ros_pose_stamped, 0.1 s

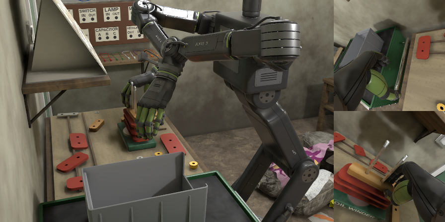R 452 -38 121, 34 5 -94, 94 -2 34, 20, tips 13 33 122, 21 67 126, 4 70 126, -13 63 122, -27 76 109. L 472 290 185, -1 0 -100, -76 -64 1, 78, tips 15 0 124, 21 -93 125, 4 -93 125, -12 -94 121, -27 -94 107. Base. Camera 701 1181 630, -27 -88 -40, -95 30 -1
right_pose: {position: {x: 0.4524, y: -0.0381, z: 0.1205}, orientation: {x: 0.698, y: 0.694, z: 0.143, w: 0.105}}
right_gripper: {position: 0.0203}
right_thumb: {thumb_x: 0.0133, thumb_y: 0.0335, thumb_z: 0.1216}
right_index: {index_x: 0.0210, index_y: 0.0670, index_z: 0.1260}
right_middle: {middle_x: 0.0044, middle_y: 0.0704, middle_z: 0.1262}
right_ring: {ring_x: -0.0125, ring_y: 0.0626, ring_z: 0.1219}
right_little: {little_x: -0.0272, little_y: 0.0758, little_z: 0.1095}
left_pose: {position: {x: 0.4716, y: 0.2903, z: 0.1848}, orientation: {x: 0.907, y: -0.421, z: -0.002, w: 0.002}}
left_gripper: {position: 0.0781}
left_thumb: {thumb_x: 0.0153, thumb_y: -0.0002, thumb_z: 0.1240}
left_index: {index_x: 0.0207, index_y: -0.0935, index_z: 0.1253}
left_middle: {middle_x: 0.0042, middle_y: -0.0932, middle_z: 0.1252}
left_ring: {ring_x: -0.0124, ring_y: -0.0937, ring_z: 0.1213}
left_little: {little_x: -0.0272, little_y: -0.0944, little_z: 0.1073}
base: {forward: 0.0000, left: 0.0000, turn_left: 0.000}

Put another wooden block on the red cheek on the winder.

right_pose: {position: {x: 0.4528, y: -0.0378, z: 0.1205}, orientation: {x: 0.698, y: 0.694, z: 0.143, w: 0.105}}
right_gripper: {position: 0.0244}
right_thumb: {thumb_x: 0.0133, thumb_y: 0.0304, thumb_z: 0.1216}
right_index: {index_x: 0.0210, index_y: 0.0701, index_z: 0.1259}
right_middle: {middle_x: 0.0044, middle_y: 0.0734, middle_z: 0.1262}
right_ring: {ring_x: -0.0125, ring_y: 0.0661, ring_z: 0.1219}
right_little: {little_x: -0.0272, little_y: 0.0793, little_z: 0.1095}
left_pose: {position: {x: 0.4718, y: 0.2905, z: 0.1845}, orientation: {x: 0.907, y: -0.421, z: -0.002, w: 0.003}}
left_gripper: {position: 0.0786}
left_thumb: {thumb_x: 0.0155, thumb_y: 0.0003, thumb_z: 0.1238}
left_index: {index_x: 0.0205, index_y: -0.0935, index_z: 0.1254}
left_middle: {middle_x: 0.0038, middle_y: -0.0929, middle_z: 0.1251}
left_little: {little_x: -0.0270, little_y: -0.0947, little_z: 0.1072}
base: {forward: 0.0001, left: 0.0000, turn_left: 0.000}
